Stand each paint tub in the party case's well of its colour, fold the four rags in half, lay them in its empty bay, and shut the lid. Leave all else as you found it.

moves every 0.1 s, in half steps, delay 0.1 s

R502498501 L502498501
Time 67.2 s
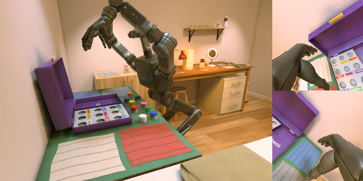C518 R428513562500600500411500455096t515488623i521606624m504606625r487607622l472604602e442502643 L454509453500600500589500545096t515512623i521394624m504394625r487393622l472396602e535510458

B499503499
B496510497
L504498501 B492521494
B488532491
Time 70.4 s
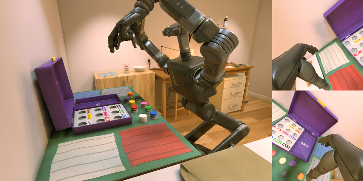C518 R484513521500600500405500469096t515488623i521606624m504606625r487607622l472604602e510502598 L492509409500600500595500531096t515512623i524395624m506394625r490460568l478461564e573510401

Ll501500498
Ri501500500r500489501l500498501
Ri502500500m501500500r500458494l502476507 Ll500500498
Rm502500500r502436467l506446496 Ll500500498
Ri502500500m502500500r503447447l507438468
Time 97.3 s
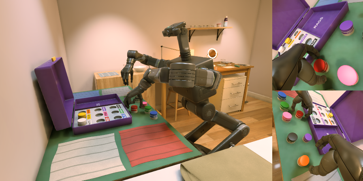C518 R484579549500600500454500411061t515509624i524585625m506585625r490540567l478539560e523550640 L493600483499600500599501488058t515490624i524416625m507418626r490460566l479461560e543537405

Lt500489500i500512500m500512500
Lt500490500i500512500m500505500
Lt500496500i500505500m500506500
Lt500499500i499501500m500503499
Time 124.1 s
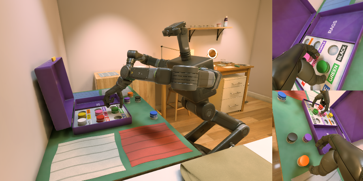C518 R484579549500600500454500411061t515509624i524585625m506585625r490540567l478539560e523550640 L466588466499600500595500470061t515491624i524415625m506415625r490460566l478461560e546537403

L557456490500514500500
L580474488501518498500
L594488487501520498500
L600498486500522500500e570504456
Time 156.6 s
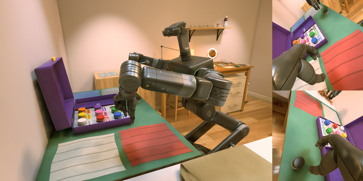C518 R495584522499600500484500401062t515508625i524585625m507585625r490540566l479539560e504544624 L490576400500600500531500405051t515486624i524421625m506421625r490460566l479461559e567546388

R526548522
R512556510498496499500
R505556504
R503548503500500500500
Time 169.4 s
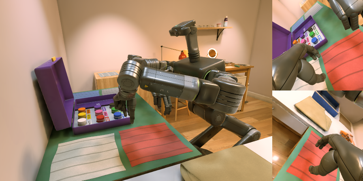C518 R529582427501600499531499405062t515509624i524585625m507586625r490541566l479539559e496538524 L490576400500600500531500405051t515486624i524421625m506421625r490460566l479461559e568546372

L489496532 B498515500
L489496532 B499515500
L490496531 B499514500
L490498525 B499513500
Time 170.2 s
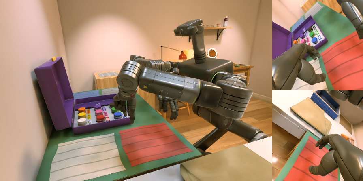C518 R534582416500600499531499405062t515509624i524585625m507586625r490541566l479539559e501538514 L490576400500600500531500405051t515486624i524421625m506421625r490460566l479461559e568545365

L497496513 B499506500
L498498512 B500504500
L499498507
B500501500
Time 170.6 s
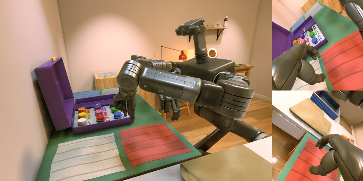C518 R534582415500600499531499405062t515509624i524585625m507586625r490541566l479539559e501538512 L490576400500600500531500405051t515486624i524421625m506421625r490460566l479461559e568545364

hold
hold
L502496501
hold
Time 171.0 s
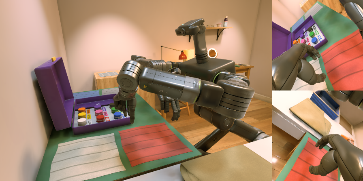C518 R534582415500600499531499405062t515509624i524585625m507586625r490541566l479539559e502538512 L490576400500600500531500405051t515486624i524421625m506421625r490460566l479461559e568545363

hold
hold
R503504503 L503506503t500503500i500496500m500496500
R503514503 L503518503t500505500i500494500m500494500
R502526501 L500534503t500505500
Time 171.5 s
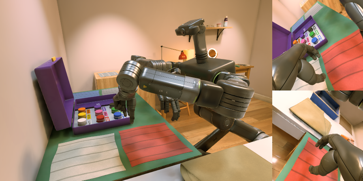C518 R534583415500600499531499405062t515509624i524585625m507586625r490541566l479539559e501539512 L490577401500600500531500405053t515487624i524419625m506419625r490460566l479461559e568546363

R502536501 L499544502
R502546501 L500562503
R503554503 L501570506502500501500
R503556503e496526499 L502572504e504530495
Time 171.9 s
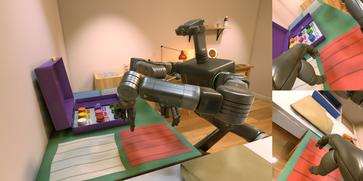C518 R534591415501600499531499405062t515509624i524585625m507586625r490541566l479539559e500544511 L490588401500600500531500405061t515491624i524415625m506415625r490460566l479461559e569552362

R503550503 L500564503e503524497
R502540501497500500500 L500552503e500522500
R502532501 L500542503e499520502
R500522503 L500526503
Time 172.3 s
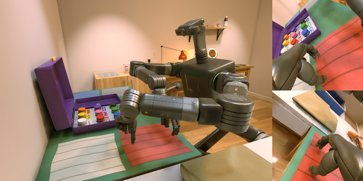C518 R535602414501600498531498405062t515509624i524585625m507586625r490541566l479539559e500548511 L490601401500600501531501405061t515491624i524415625m506415625r490460566l479461559e569556361

R502516504 L503520503
R502514501 L502516501
R502512501 L502512501
R500508503 L500506503
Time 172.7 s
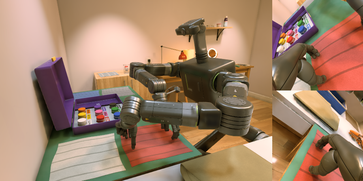C518 R535606414501600498531498405062t515509624i524585625m507586625r490541566l479539559e500550511 L490606401500600501531501405061t515491624i524415625m506415625r490460566l479461559e569558361

hold
hold
Rt500499500
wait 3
Rt500498500 L502496504
hold
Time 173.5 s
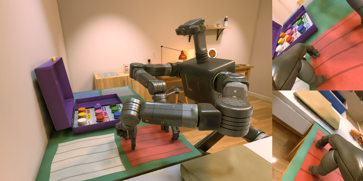C518 R535606415501600498531498405061t515509624i524585625m507586625r490541566l479539559e500550511 L490606401500600501531501405061t515491624i524415625m506415625r490460566l479461559e569558361

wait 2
R502500501 L500500503
R502502501 L500502503
Rt500498500
Rt500498500 L502500501
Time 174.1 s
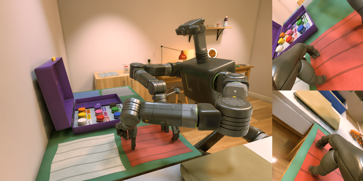C518 R535606414500600499531498405062t515508624i524585625m507586625r490541566l479539559e500550511 L490607401500600501531501405062t515492624i524415625m506415625r490460566l479461559e569558362

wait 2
Rt500505500i500495500m500495500 Lt500493500i500505500m500505500
hold
Rt500505500m500495500
Rt500505500i500495500m500495500 Li500505500m500505500
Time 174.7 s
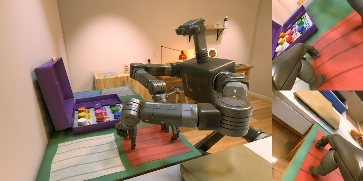C518 R535606415500600499531499405057t515509624i524581625m507581625r490541566l479539559e500550511 L490606401500600501531501405055t515488624i524419625m507418625r490460566l479461559e569558362

Rt500505500i500495500m500495500 Lt500495500i500505500m500505500
Ri500495500m500495500 Li500505500m500505500
Ri500495500m500495500 Li499505500m500505500
Rt500506500i500495500m500495500 Lt500495500i499506500m500505500
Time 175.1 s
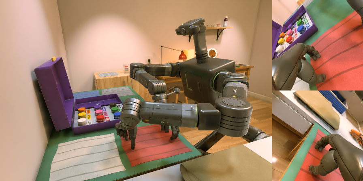C518 R535606415500600499531499405051t515510624i524576626m507575626r490541566l479539559e500550511 L490606401500600501531501405049t515487624i524423626m507423625r490460566l479461559e569558362

Ri500494500m500495500 Li500506500m500505500
Rt500501500i500494500m500494500 Lt500495500i500506500m500505500
Ri500494500m500494500 Lt500495500i500506500m500505500
Ri500493500m500494500 Lt500495500i500506500m500506500
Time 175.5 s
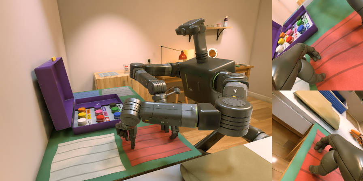C518 R535606414500600498531498405046t515509624i524572626m507568626r490541566l479539559e500550511 L490606401500600501531501405041t515485625i524429626m507427626r490460566l479461559e569558362

Ri500493499m500494500 Lt500494500i500507500m500506500
Ri500492499m500494500 Lt500494500i500508500m500506500
Ri500497499m500494500 Lt500494499i500508499m499506499
Rm500494500 Lt500494500i500509499m499506500
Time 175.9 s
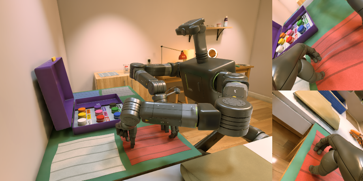C518 R535606414501600498531498405038t515510624i524566625m507561626r490541566l479539559e500550511 L489606402500600501531501405030t515479625i524434626m507434626r490460566l479461559e569558362

Rm500494500 Lt500494500i500509499m500506500
Rm500494499 Lm500505500
Rm500494499 Lt500494500i499502499m500506499
Rm500494499 Lt500493499m500506499
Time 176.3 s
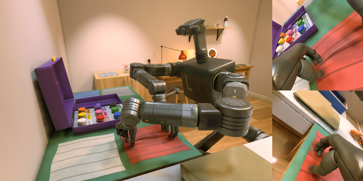C518 R535606414500600498531498405036t515510624i524567625m507555625r490541566l479539559e500550511 L490606401500600501531501405019t515474625i524442626m506440626r490460566l479461559e569558361

Rm500495500 Lt500493500m500506500
Rm500495500 Lt500493499m500505500
Rm499495500 Lt500498499m500505500
Rt501518499i499494499m499495497r500500499l500500499 Lm500506500
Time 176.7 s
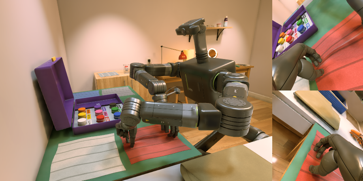C518 R535606414500600499531499405033t515510624i524567625m507549625r490541566l479539559e500550511 L490606401500600501531501405013t515472625i523440625m506446625r490460566l479461559e569558361

Rt502533494i498487496m498490493r500500497l500500497 Lm500505500
Rt504544488i497481494m498486490l501500497 Lt500499500m500506500
Rt503537488i498484495m498486493r500500497 Lt501491498i500503499m500503498r500500499
Ri499489497r500500497l501501498 Lt502478493i499510496m499508494r500500497l500500498
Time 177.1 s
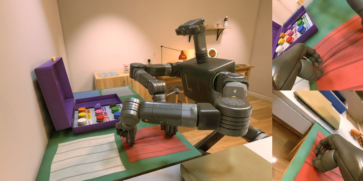C518 R534607415500600499531498405000t517534621i522553621m505543621r490540564l479539557e500550511 L489606402500600501531501405011t515472624i523440625m507451626r490460566l479461559e569558362

Ri499491497l500500498 L503502500500500500500t504466486i497516494m498514490l501500497
Rt501526489i498489496r500500497l500500498 Lt504468485i497515494m498515490r500500497
Rt501527488i498488496m498488492r500500497l500500498 Lt504471486r500500497l501499497
Rt501528488l500501498 Lt504470486m498516491r500500497
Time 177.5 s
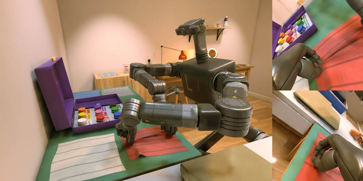C518 R535607414500600498531498405000t518534622i522551622m506542623r490540560l479539554e500550511 L490607401500600501531501405000t515463623i522447623m506451624r490460563l479461556e569558361

Ri498487495r500501497l500501498 Li499512495m498517491r500500497l500499498
Rt501529487l500501498 Lt504470485i498513494r500500497l500500498
Rt501530487i496487494 Lt504469485m497519490l500500498
Rr499501499l500501499 Li497514494r500499497l500499498
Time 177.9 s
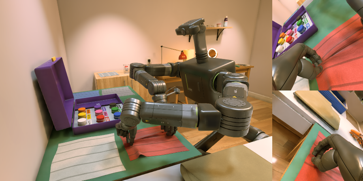C518 R535607414500600498531498405000t518533622i524550623m506543623r490541557l478541552e500550511 L489607401499600501531501405000t516463623i521447623m507451625r490460559l479460553e569558361

Ri496487494l500501499
Rr500501499 Lt504468484m497519489l500499499
Ri498486493r500501499 Lt504467484i499514494r500499499l500499499
hold
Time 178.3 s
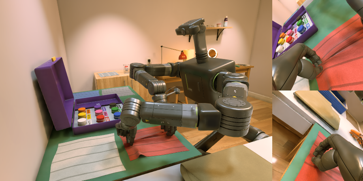C518 R535607414501600498531498405000t518534623i522550624m506543623r490542556l478542551e500550511 L490606401499600501531501405000t516464623i523448624m506452626r490459557l478459552e569558361

Rt501530486r500501499 Lr499499499
Ri493488495 Lt502465483r499499499
Lt501466483i493512495
Ri493488494
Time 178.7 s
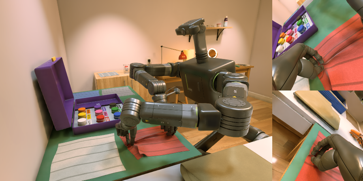C518 R535606414501600498531498405000t519534623i524549624m506542623r490543556l478542551e500550511 L489606401500600501531501405000t519462623i527449624m506458623r490457556l478458551e569558361

Rt500531486i496486493 Li493513494
Lt501467483i496515493
Li497516492
hold
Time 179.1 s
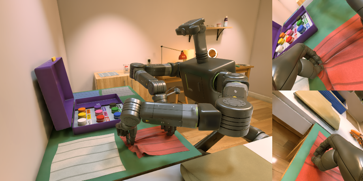C518 R535607414501600498531498405000t519535623i519549624m506542623r490543556l478542551e500550511 L489607401500600501531501405000t522461623i527448625m505460622r490457556l478458551e569558361

Li493515493m499509493
hold
hold
Lm499507495
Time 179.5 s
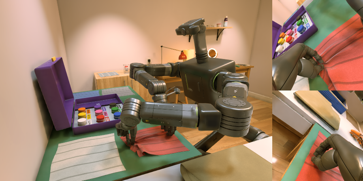C518 R535607414501600498531498405000t519535623i519549624m506542623r490543556l478542551e500550511 L490606401500600501531501405000t521461623i525447625m505462621r490457556l478458551e569558361

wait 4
R500492503 L500492503
R500484503 L500484503
R500474503 L500474503
R503470503 L500470503i494517492
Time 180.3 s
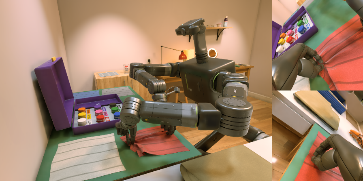C518 R534604415500600498531498405000t519535623i519550624m506542623r490543556l478542551e500549511 L490604401500600501531501405000t521461623i525447625m505462621r490457556l478458551e569557361

R503470503 L502470501
R503472503 L502470501
R500472503 L499470502
R500468503 L499468502
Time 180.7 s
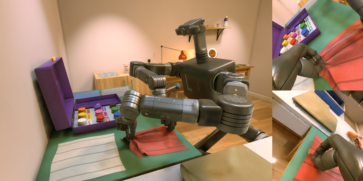C518 R535598415500600498531498405000t519535623i519550624m506542623r490543556l478542551e500547512 L489598401500600501531501405000t522461623i526447625m505462621r490457556l478458551e569555362

R502460501 L500460503e495480503
R502450501e504472498 L502450501e497474503
R503442503 L503442503
R502438504 L503438503
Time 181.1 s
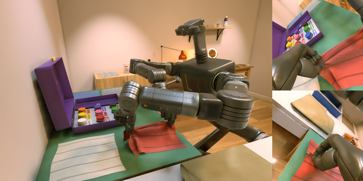C518 R535589414500600498531498405000t519535623i519550624m506542623r490543556l478542551e501541512 L490589401500600501531501405000t522461623i526447625m505462621r490457556l478458551e569551362

R500436503 L500436503
R500436503 L500438503
R502438501 L500436503
R503438503e511468496 L500436503e491470511
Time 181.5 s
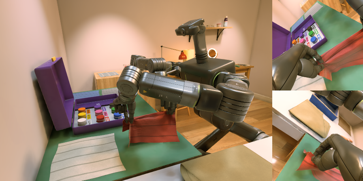C518 R535576415501600498531498405000t519535623i519550624m506542623r490543556l478542551e502536512 L489576401500600501531501405000t522461623i526447625m505462621r490457556l478458551e567546363

R503440503 L500440503e493470512
R503444503 L502444501e490474512
R503456503 L502454504e491480511
R502470501 L500470503
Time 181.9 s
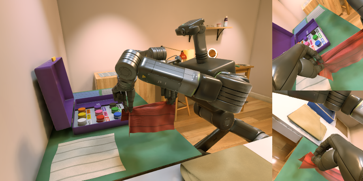C518 R535565415500600498531498405000t519535623i519550624m506542623r490543556l478542551e504530512 L489565401500600501531501405000t522461623i526447625m505462621r490457556l478458551e566540365

R500484503 L500484503
R500492503
hold
hold
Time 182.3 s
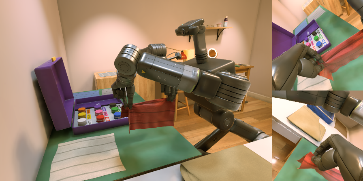C518 R535564415501600498531498405000t519535623i519550624m506542623r490543556l478542551e504529512 L489564401500600501531501405000t522461623i526447625m505462621r490457556l478458551e566539366

hold
hold
hold
hold
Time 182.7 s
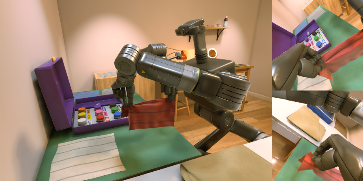C518 R535564415501600498531498405000t519535623i519550624m506542623r490543556l478542551e504529512 L489564401500600501531501405000t522461623i526447625m505462621r490457556l478458551e566539366

hold
hold
hold
hold
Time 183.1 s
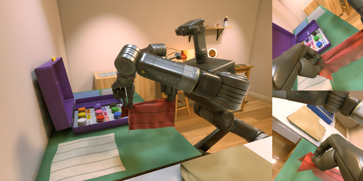C518 R535564415501600498531498405000t519535623i519550624m506542623r490543556l478542551e504529512 L489564401500600501531501405000t522461623i526447625m505462621r490457556l478458551e566539366

hold
hold
hold
hold
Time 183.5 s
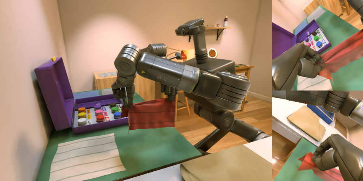C518 R535564415501600498531498405000t519535623i519550624m506542623r490543556l478542551e504529512 L489564401500600501531501405000t522461623i526447625m505462621r490457556l478458551e566539366

hold
L502496501
hold
B501498500
